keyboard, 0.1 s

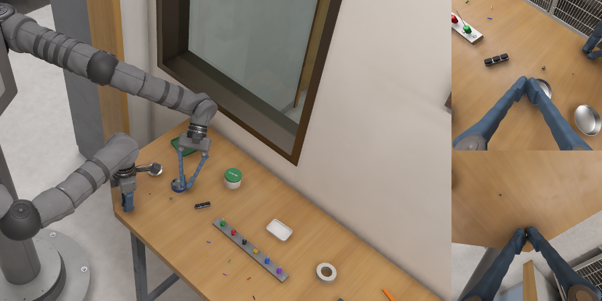R -196 1373 1000, 1 100 -3, 36 -3 -93, 5. L -20 1363 1084, -15 71 -69, -98 0 22, 0. Camera 1386, 6 74 67, 100 -8 0

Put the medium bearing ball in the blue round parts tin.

-
